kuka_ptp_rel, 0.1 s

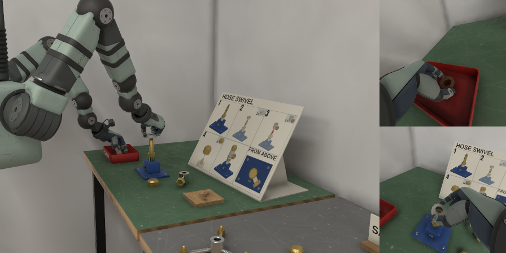R joints 154 8 14 129 1 22 35, 505 -92 142, 20 56 -80, 94 -34 0, 17, tips 12 19 104, 12 60 105, 5 38 53, -8 36 47. L joints 128 14 25 119 27 34 41, 538 137 19, 26 -41 -87, -84 -54 0, 18, tips 14 -18 104, 13 -59 105, 5 -37 52, -9 -36 47. Torso joints 695. Base. Camera -289 -1190 442, 65 73 -20, 75 -66 1

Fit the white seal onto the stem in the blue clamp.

R: PTP_REL {A1 -0.87, A2 -0.04, A3 -0.10, A4 -0.06, A5 -0.18, A6 0.79, A7 -0.28}
R: GRIP(2.2)
L: PTP_REL {A1 -0.13, A2 0.02, A3 -0.06, A4 0.05, A5 -0.07, A6 0.19, A7 -0.03}
L: GRIP(2.7)
